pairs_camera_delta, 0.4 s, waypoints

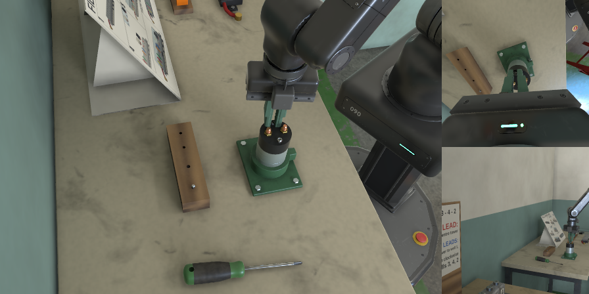R 94 -51 790, -4 58 82, 100 3 3, 8. Camera 731, 4 -58 -82

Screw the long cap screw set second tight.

position x=+0 y=+0 z=-1 rotation rx=-1.8 ry=+29.3 rz=+41.3 grip=-8
